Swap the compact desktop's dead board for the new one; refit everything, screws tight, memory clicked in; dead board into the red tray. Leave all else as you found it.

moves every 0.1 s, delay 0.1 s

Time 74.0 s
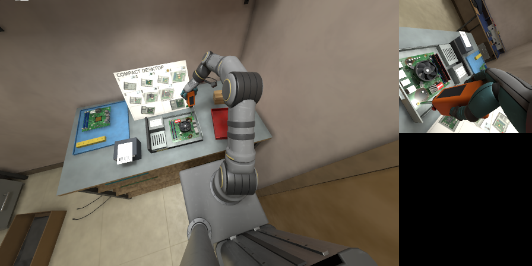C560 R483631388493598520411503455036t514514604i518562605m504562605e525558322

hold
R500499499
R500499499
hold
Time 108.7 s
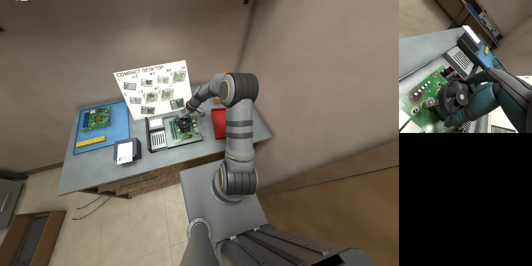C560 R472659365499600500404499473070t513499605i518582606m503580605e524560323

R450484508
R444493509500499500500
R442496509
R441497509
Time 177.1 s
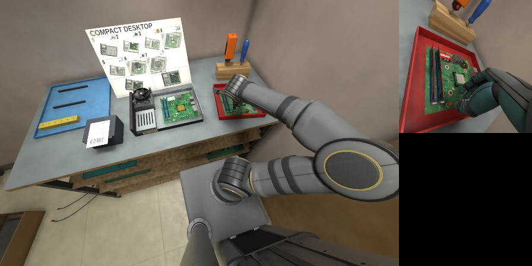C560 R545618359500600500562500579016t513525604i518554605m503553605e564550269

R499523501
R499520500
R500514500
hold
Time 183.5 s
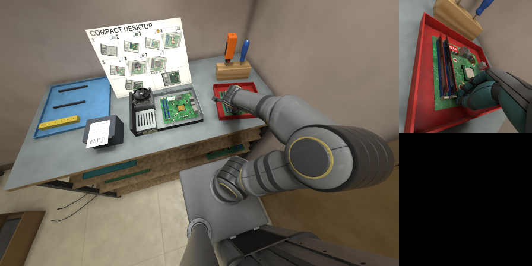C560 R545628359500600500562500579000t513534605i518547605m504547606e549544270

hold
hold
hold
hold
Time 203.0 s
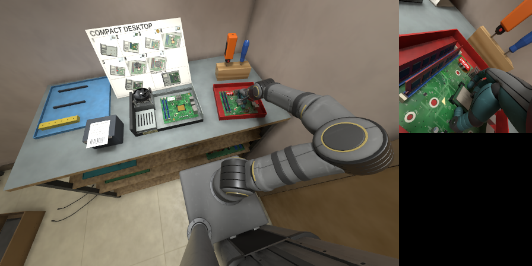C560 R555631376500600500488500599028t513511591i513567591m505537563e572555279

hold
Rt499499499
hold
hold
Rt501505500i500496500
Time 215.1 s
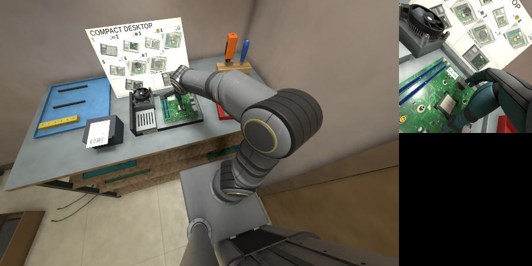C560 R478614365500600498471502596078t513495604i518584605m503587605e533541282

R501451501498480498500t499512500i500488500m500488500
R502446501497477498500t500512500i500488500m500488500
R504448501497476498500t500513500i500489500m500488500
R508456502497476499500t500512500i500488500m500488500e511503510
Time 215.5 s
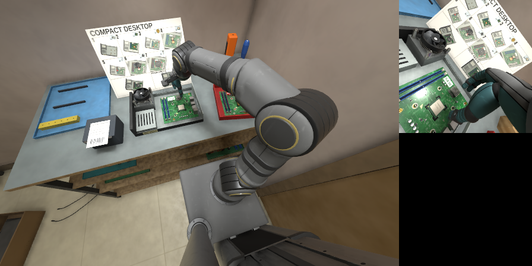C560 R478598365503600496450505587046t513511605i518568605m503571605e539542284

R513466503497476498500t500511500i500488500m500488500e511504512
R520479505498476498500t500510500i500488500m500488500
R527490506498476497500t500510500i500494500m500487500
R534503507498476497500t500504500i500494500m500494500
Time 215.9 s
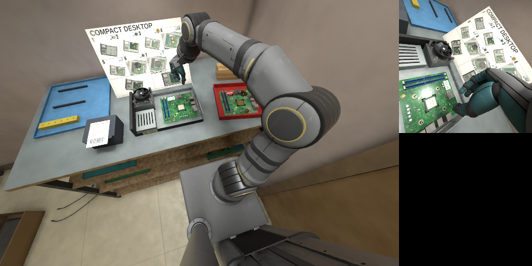C560 R483587366506600494428508569019t513524605i518554606m503557606e543543287

R540514508498476497500t500504500i500496500m500494500
R545524509498476497500t501509497i500492498m500497498
R548529509499476497500t500502500i500498500m500497500
R549532509499476497500m500499500
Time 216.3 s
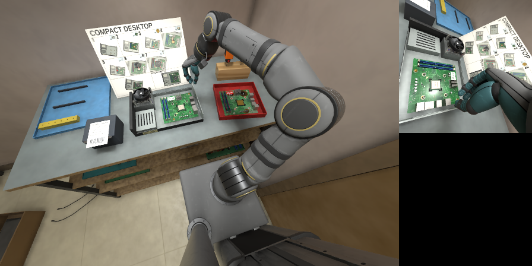C560 R497591369511599495412512547005t513531604i518547605m504550605e552547293

R549532509499476497500
R549532509499476496500t500499500i500501500
R549532509499476496500
R549533509499476496500
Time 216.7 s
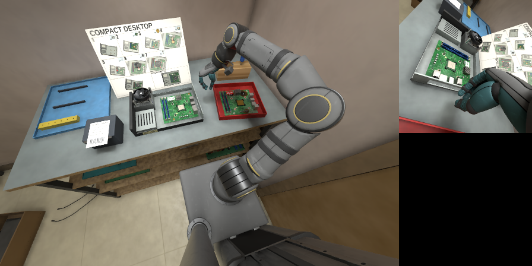C560 R513602372516599498403516521007t513529605i518549605m504549605e563554299

R548532509498476496500
R541527508499480497500
R532521506499484497500
R520513503
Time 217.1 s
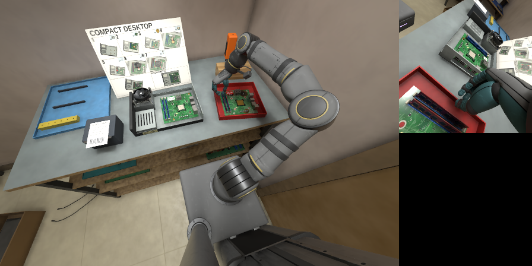C560 R528612375519598501402519495007t513529604i518549605m504549605e570562305

R509506502500495499500
hold
hold
hold
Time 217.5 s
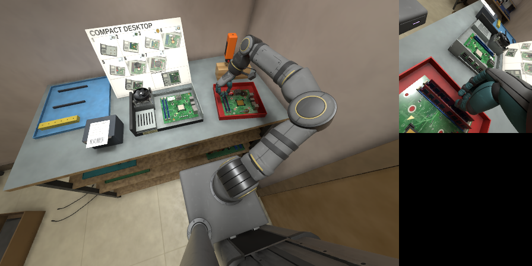C560 R532615376520598502403520489007t513529604i518549605m504549605e572565306

R503501500500500502500t500502500i500497500m500497500
R505502500499500504500t500505500i500495500m500495500
R508503501499500507500i500495500m500495500
R510504501499501510500t500504500i500494500m500495500
R511504502499501511500t500503500i500497500m500498500
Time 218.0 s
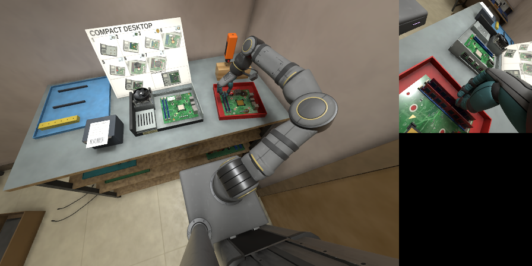C560 R533615376516599502402517488000t513533604i518545606m503545606e573566306

R512505501499500511500t500504499i500496499m500498499
R510504501499500509500t501509497i499493497m500497498
R507503501499500508500t501511496i499491497m500496498
R504502501t501504499i500497499m500499500
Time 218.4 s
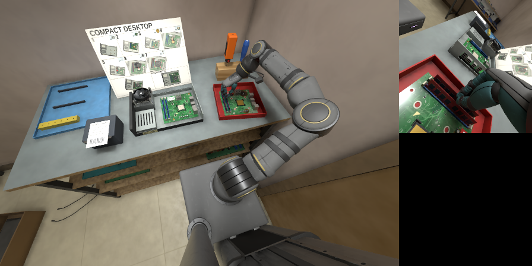C560 R536617376504600501401504489000t513535604i518543605m503542605e578571306

R502501501t501503499i500497499
hold
hold
hold
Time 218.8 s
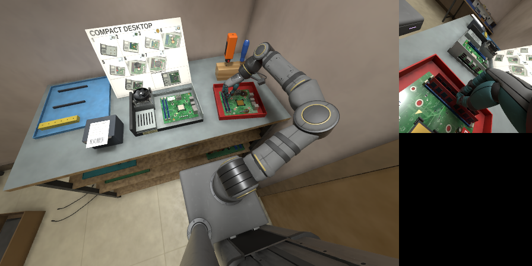C560 R537618376500600500401500489000t512535604i518543606m503542605e579572306

R500501500
R500503500
R499506500
R499507500
R499506501
Ri500497499
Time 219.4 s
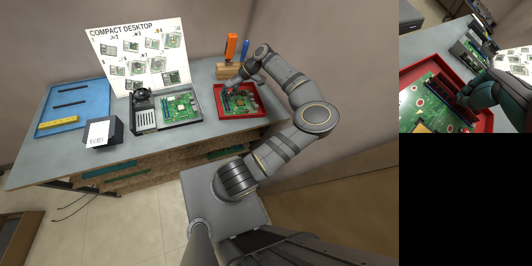C560 R537619376500600500401500489000t512535604i518543606m503542605e579573306

hold
Rt500503499
hold
hold
R497500499
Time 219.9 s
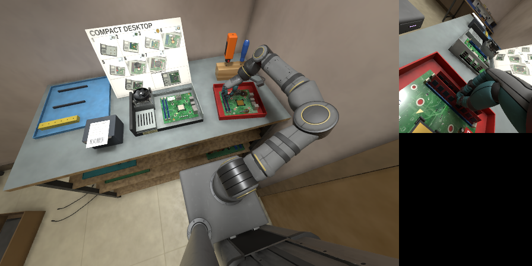C560 R537620376500600500401500489000t512535604i519542606m503542605e579573306

R493500499500499500500
R491499499
R491497499
R493494499
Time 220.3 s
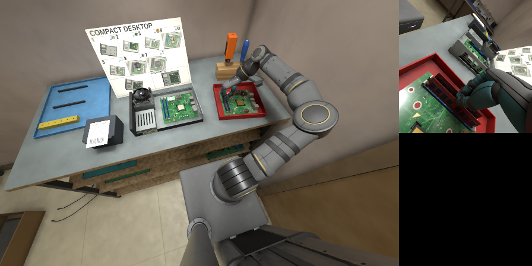C560 R535620376500600500401500488000t512535604i519542606m503542605e579573306

R495492500
R497493500t501503499
hold
Rt501504499i499497499
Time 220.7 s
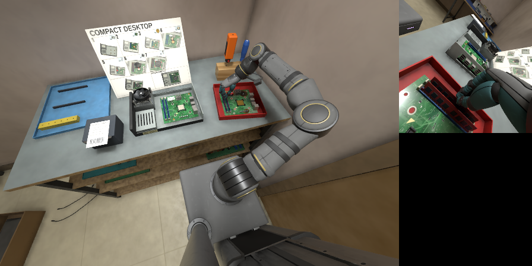C560 R534618376500600500401500488000t512535604i519542606m503542605e578572306

hold
hold
R499498501500500497500t501503499i499497499
R498496501500500493500t500499500i500501500m500503500
R496494501501500489500t500495500i500506500m500506500
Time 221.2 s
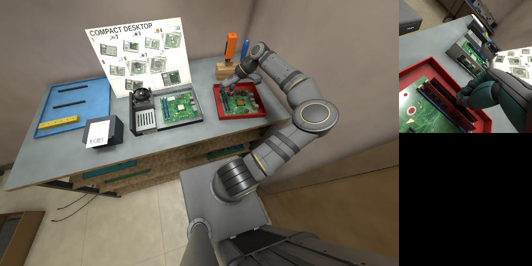C560 R533617376501600500401501488000t512535604i518543606m503542605e578572306

R495493501502500487500t500495500i500506500m500507500
R495493501502500488500
R496494501501500490500i500503500
hold
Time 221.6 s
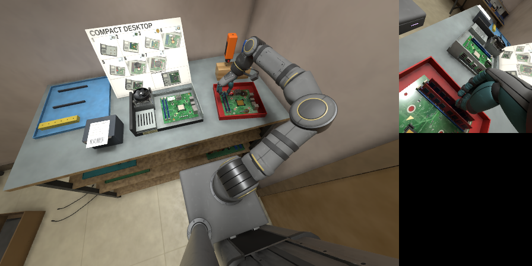C560 R533615376515599502402515488005t512530604i518548606m503549605e574567307

R498498501500500497500
hold
hold
hold
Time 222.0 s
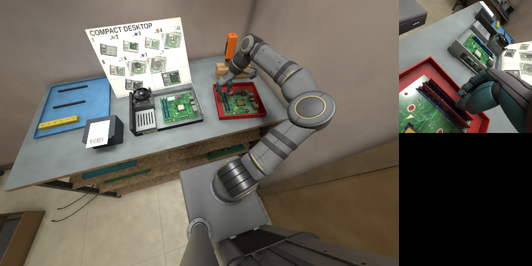C560 R532614376519598502403519488006t512530604i518549606m503549605e572565307

R500507500500500499500
R500514499500501498500
R500519499
R501520500
R502518500
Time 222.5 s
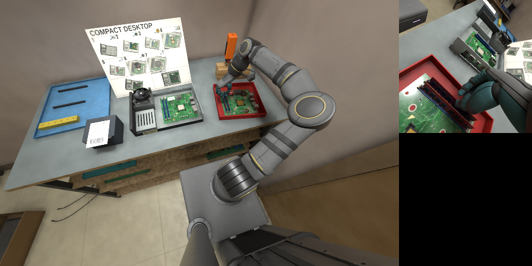C560 R532618376521598502403521489006t512530604i518549606m503549605e572566307

R502514501
hold
hold
R500501500
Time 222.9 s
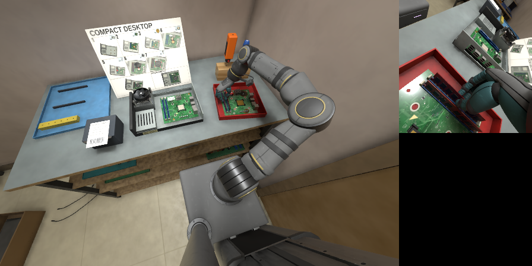C560 R533623376521598502403521489006t512530604i518549606m503549605e574567308

hold
hold
hold
Rt500505500i500494500m500495500
hold
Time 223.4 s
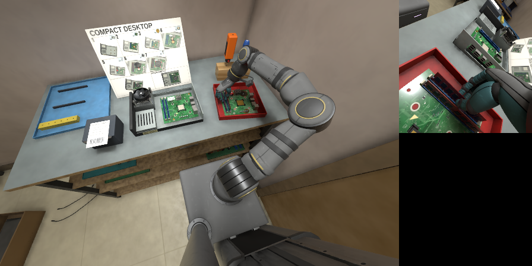C560 R533623376521598502403521489006t512530604i518549606m503549605e574567307

Ri500493499
Ri500497499m500499500
Rt501508497i499494498m500498499
Rt502516493i499490495m500496497
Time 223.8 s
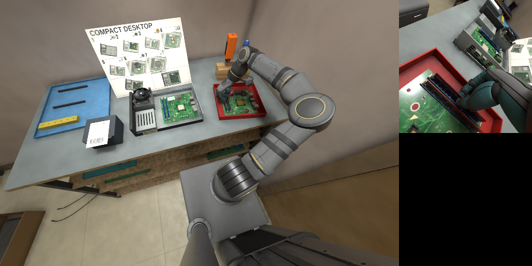C560 R533623376521598502403521489000t512532605i518544606m503545605e574567307

Rt503520491i498487494m500494497
Ri498487494
Ri499486494m501494497
hold
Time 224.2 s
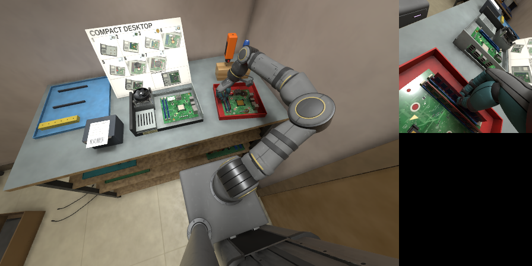C560 R533623376521598502403521489000t512535604i515544605m503545605e574567307

hold
R500498501
R500495501
R500490501
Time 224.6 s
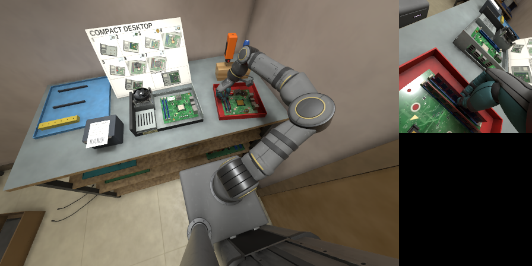C560 R533623376521598502403521489000t511535604i514544605m504545605e574567307

R500485500
R500484500
R500486500
R500490500
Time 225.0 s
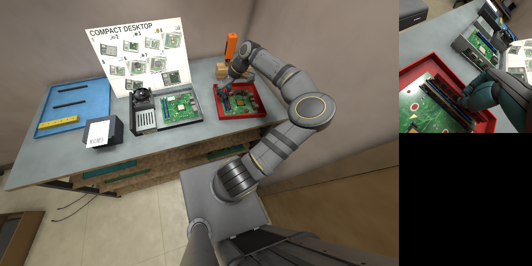C560 R533619376521598502403521489000t511535604i514544605m504544605e573566307

hold
hold
hold
Rt502518492i502485494
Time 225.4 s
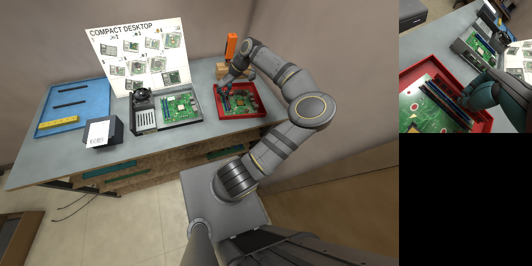C560 R533617376521598502403521489000t511535604i514544605m504544605e572566307

hold
Re494492498
Ri499488494e484482496
Re474475495
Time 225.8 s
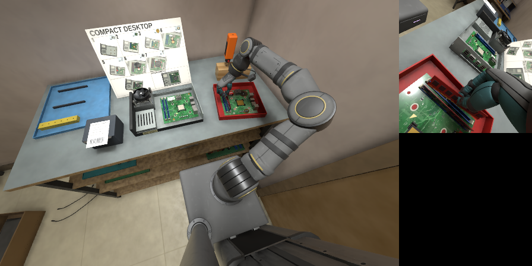C560 R533617376521598502403521489000t511535604i518543606m504545605e572565307

Re469473495
R500500501t504518492i502485493e466475496
Re466478497
Ri501486494e467482498
